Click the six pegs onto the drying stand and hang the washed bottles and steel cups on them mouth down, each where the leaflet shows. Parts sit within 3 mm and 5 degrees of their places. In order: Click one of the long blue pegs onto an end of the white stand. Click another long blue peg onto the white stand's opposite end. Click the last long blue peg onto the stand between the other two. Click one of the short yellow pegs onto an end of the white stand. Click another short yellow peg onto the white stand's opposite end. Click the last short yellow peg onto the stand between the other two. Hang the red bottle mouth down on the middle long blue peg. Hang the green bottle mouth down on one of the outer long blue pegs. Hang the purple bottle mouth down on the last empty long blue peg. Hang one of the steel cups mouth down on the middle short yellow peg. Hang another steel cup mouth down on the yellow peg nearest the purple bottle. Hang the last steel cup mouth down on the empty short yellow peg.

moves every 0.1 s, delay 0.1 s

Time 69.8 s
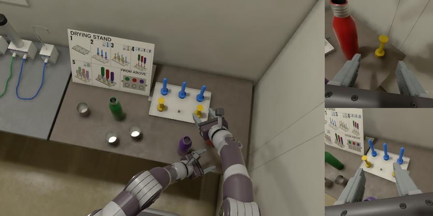C568 R539756350475561575595500532056e545680252 L557810317576553536542500409070e488718276

L536522512
R499499499 L527519510
L519515507
L510508504
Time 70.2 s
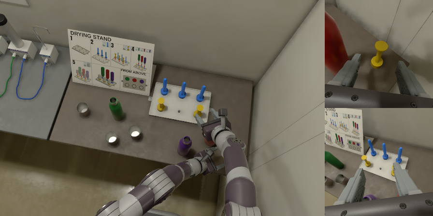C568 R540755349475562575595500532056e545679251 L570819322577553535542500409070e496729278

L503503501
hold
hold
hold
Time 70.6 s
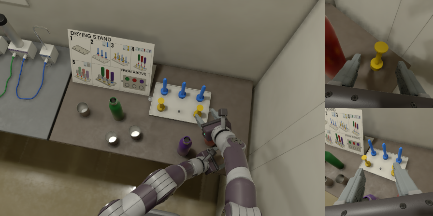C568 R540755349475562575595500532056e545679251 L571820322577553536542500409070e497730279

hold
R498498500
R497498500 L498499500
hold
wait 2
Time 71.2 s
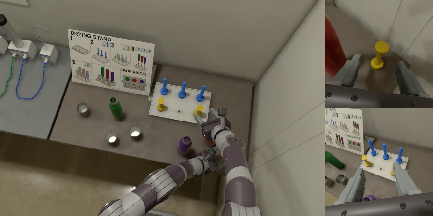C568 R539755350475562575595500532056e544679251 L570820322577553536542500409070e497730279

L504505501
L510511503
L515516505
L518518506
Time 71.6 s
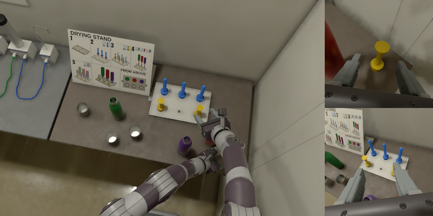C568 R539755350475562575595500532056e544679251 L575826324577553535542500409070e499736280

L517519506
L516516505
L512513504
L509509503
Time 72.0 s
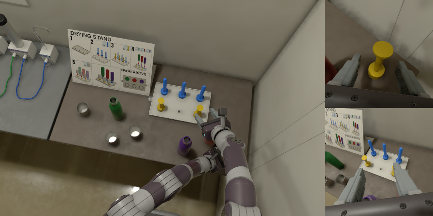C568 R539755350475562575595500532056e544679251 L582833326577553535542500409070e503746281

L504504502
L501500500
hold
hold
hold
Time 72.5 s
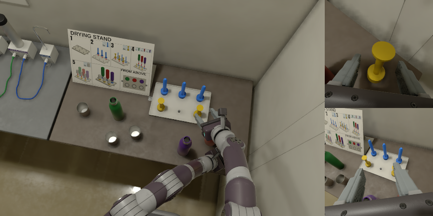C568 R539755349475562575595500532056e544679251 L583833327577553536542500409070e503748281

hold
L499499499500500500460
L499499499500500500460
L499499499500500500460
L499499500500500500470
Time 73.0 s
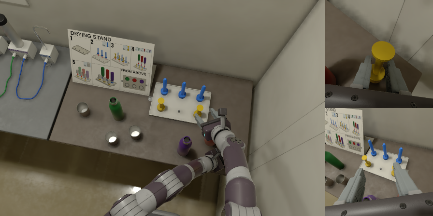C568 R539755350475562575595500532056e544679251 L583833327577553536542500409018e504748281

hold
hold
R499492499 L497492499
R499481499 L495479499
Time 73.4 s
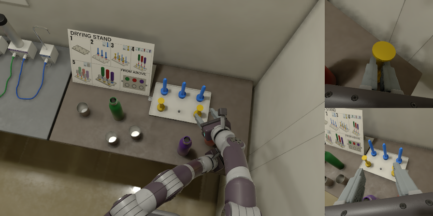C568 R539754350475562575595500532056e544679251 L582833327577553535542500409012e503747281

R499468499 L489466500500498500500
R498457499 L481457500500496500500
R498453499 L474453500500495500500
R499456499e498497492 L470452501500494500500e476457489
